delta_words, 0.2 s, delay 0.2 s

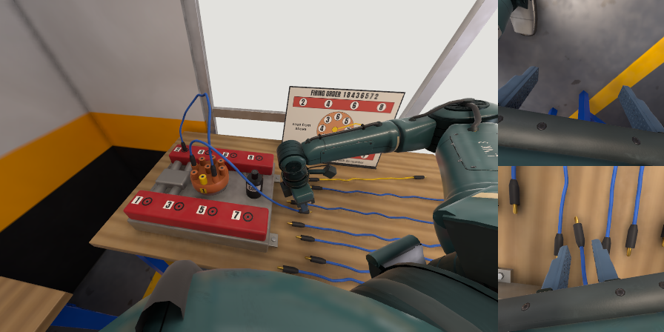R 168 444 307, 34 94 4, 15 -1 -99, 30. L -362 894 -188, 2 100 0, -94 2 -33, 110. Base. Head -20 43. Camera 1319, 0 68 73, 100 0 0

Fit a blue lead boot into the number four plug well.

R right 20 down 47 away 7 tipaway 1 tipright 6 close 5 L right 0 B500500500
